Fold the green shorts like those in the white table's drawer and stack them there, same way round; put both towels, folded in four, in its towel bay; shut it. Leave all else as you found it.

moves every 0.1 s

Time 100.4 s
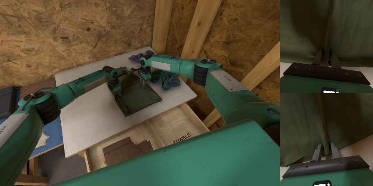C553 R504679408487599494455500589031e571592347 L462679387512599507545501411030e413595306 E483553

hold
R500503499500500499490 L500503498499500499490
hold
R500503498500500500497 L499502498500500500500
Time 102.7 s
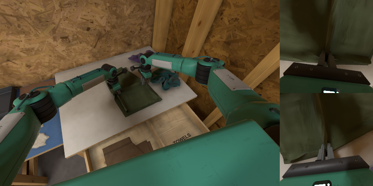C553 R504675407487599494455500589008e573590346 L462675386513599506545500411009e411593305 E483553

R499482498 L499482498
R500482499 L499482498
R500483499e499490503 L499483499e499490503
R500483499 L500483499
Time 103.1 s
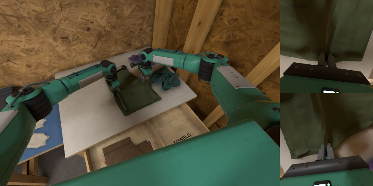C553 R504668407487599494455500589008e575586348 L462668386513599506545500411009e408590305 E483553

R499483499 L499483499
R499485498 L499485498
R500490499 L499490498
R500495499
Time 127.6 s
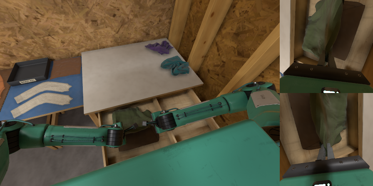C553 R518684331475590535473459587008e617600322 L474684318501590543527541413009e386608284 E483553

R504513485495500499500 L504513485495500499500
R503513487495500498500 L503513487495500498500
R503513488495500498500 L503513487495500498500
R503513487494500498500 L503513486494500498500
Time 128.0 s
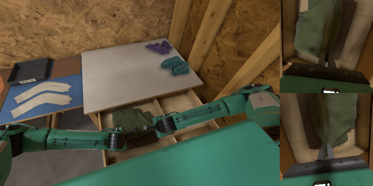C553 R520691326477593527472467590007e617602321 L476691312503593536528533410009e387611282 E483553

R503512486494500498500 L503512487494500498500
R504513486495500498500 L503512487495500498500
R504513487495500498500 L503513487495500498500
R503512489495500499500 L503512489495500499500
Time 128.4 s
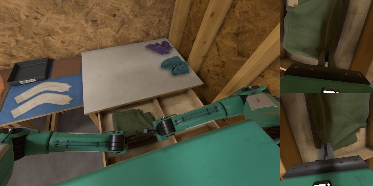C553 R522697320480596519471475593007e616604321 L477697307506596528529525407009e387614280 E483553

R502511491495500499500 L502511491495500499500
R502510492494500498500e494500505 L502510491495500498500
R502510492494500498500e493500506 L502510491494500498500
R502510492495500498500 L502510492494500498500
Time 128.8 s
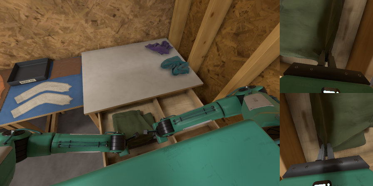C553 R523702317482598511471484594007e614604322 L478702303508598519529516406009e388616279 E483553

R502510491495500498500 L502510492495500498500e503501501
R502510491494500498500 L502510492495500498500
R502509492495500498500 L502509492495500498500
R501505495497500499500 L501505494
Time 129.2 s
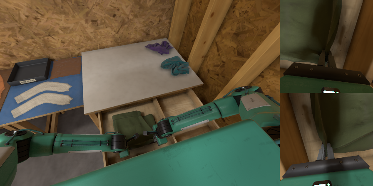C553 R523707314485599504471492595008e612606323 L479707300511599512530508405009e389617279 E483553

L500501497499500500500
hold
hold
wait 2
R500500498
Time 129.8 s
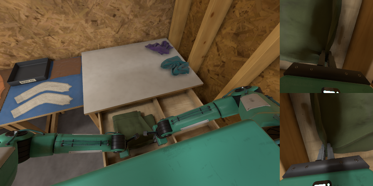C553 R524707314485599503470493595008e612606323 L479707300511599511530507405009e390617279 E483553

R500500498500500500528 L500500499500500500526
R500499498 L500499499
R500498498499500500500 L500498498499500500500
R500497498 L500497498
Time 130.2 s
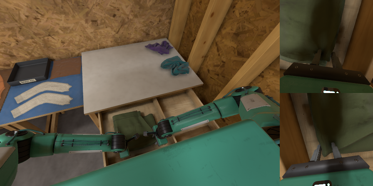C553 R524707313485599502470494595036e612606323 L480707300511599510530506405035e390617279 E483553

R500497498499500499500 L500497498499500499500
hold
hold
R500499499
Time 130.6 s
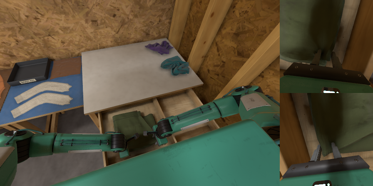C553 R524706313485599501470495595036e612606323 L480707299512599509530505405035e389616279 E483553

hold
hold
R500497498499500500500 L500497498
R500493497 L500493496499500500500
R500491496499500499500 L500492495498500500500
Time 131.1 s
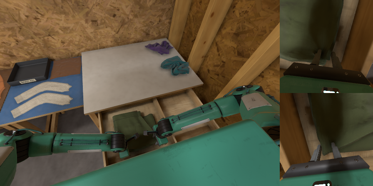C553 R524705312486599500470496595036e612605323 L480705298512599508530504405035e389616279 E483553

R501491495498500499500 L501492496498500499500
R501492495 L501491496
R501492496499500500500 L501491495499500500500
R500491496498500500500 L501492495498500500500
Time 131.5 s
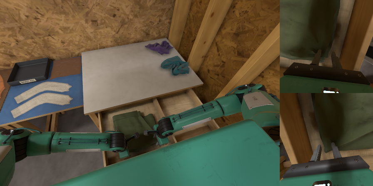C553 R525701311486599497470499596036e613603323 L480701297513599506530502405035e388615279 E483553

R501491496498500499500 L501491496498500499500
R501485497 L500485497
R500476498 L499476498
R499470499 L499470499e494485508
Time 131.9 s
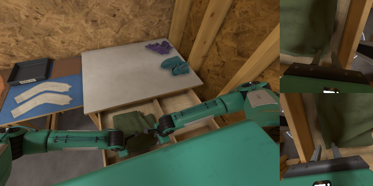C553 R525693310487599496470500595036e615600324 L481693296514599504530500405035e386612280 E483553

R499469499 L499469499
R499470499 L500470499
R499470499 L500471499
R505473507500504500500 L490473502500496500500
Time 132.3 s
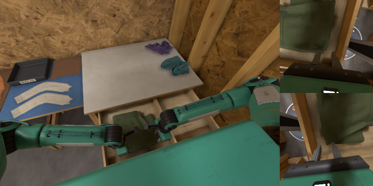C553 R525680310487599496471500596036e618595325 L480680296514599504531500405035e384606283 E483553

R512476518500510500500e517478497 L477477505500490500500
R516479524500513501500e520476494 L469479508500487500500
R517480526500514501500 L468479509500487500500
R518480525500514500500 L469480508500487500500
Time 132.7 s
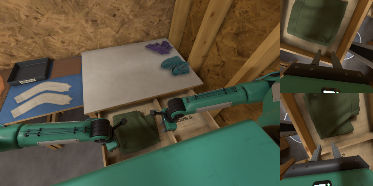C553 R533670321485599499491500600036e627585322 L467670300513599507548500412035e373600278 E483553

R518479525500513500500 L468480508501486500500
R517479525500513500500 L468480508501486500500e476481482
R517480525501513500500 L469480508500487500500e478481483
R518480526501514500500 L469480509500487500500e479482482
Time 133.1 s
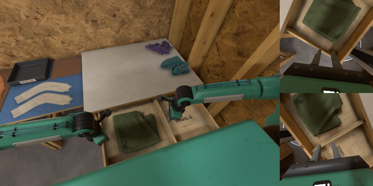C553 R541662333485599502511500599036e634577317 L453662304511599510566500425035e362592270 E483553

R518480526500514500500 L469481507500487500500e480484480
R517479526500513500500 L468479508501486500500e481482480
R517479525501513500500 L468480508501486500500
R518479525501514500500 L469480508500487500500
